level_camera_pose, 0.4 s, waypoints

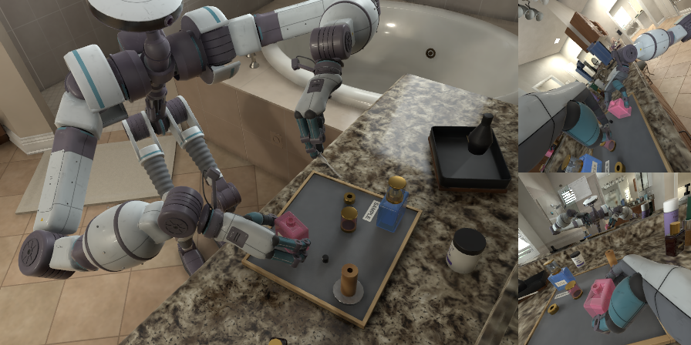R -8 749 569, 65 61 46, 58 0 -82, 67, tips 22 14 153, 30 101 154, 6 101 154. L 69 643 733, 8 92 -39, 44 32 84, 0, tips 21 -44 153, 24 -72 155, 9 -55 80. Camera 809, -7 69 72, 99 10 0
R498687392565561546558500418067t500500500i500500500m500500500 L517661433508592461544532584000t500500500i500500500m500500500

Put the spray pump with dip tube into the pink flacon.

R498687392565560546558500418052t500519498i500488499m500493499 L515653426493594467520534592000t501492497i502508497
